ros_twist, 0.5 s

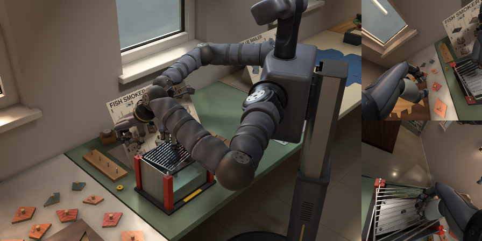R 383 179 204, 0 0 -100, -57 82 0, 6, tips 15 35 124, 25 58 126, 6 53 125, -10 43 56, -22 42 51. L 441 380 331, -1 0 -100, -99 17 1, 22, tips 15 -28 124, 24 -66 125, 7 -66 125, -10 -40 66, -22 -39 60. Base. Camera -74 1307 1062, 30 -79 -53, -94 -35 -1

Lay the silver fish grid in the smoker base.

right_twist: {linear: {x: 0.001, y: 0.001, z: -0.009}, angular: {x: 0.00, y: -0.01, z: 0.00}}
right_gripper: {position: 0.000}
right_thumb: {thumb_x: 0.000, thumb_y: 0.000, thumb_z: 0.000}
right_index: {index_x: 0.000, index_y: 0.000, index_z: 0.000}
right_middle: {middle_x: 0.000, middle_y: 0.000, middle_z: 0.000}
right_ring: {ring_x: 0.000, ring_y: 0.000, ring_z: 0.000}
right_little: {little_x: 0.000, little_y: 0.000, little_z: 0.000}
left_twist: {linear: {x: 0.000, y: 0.000, z: 0.000}, angular: {x: 0.00, y: 0.00, z: 0.00}}
left_gripper: {position: 0.022}
left_thumb: {thumb_x: 0.000, thumb_y: 0.000, thumb_z: 0.000}
left_index: {index_x: 0.000, index_y: 0.000, index_z: 0.000}
left_middle: {middle_x: 0.000, middle_y: 0.000, middle_z: 0.000}
left_ring: {ring_x: 0.000, ring_y: 0.000, ring_z: 0.000}
left_little: {little_x: 0.000, little_y: 0.000, little_z: 0.000}
cmd_vel: {linear: {x: 0.000, y: 0.000}, angular: {z: 0.000}}
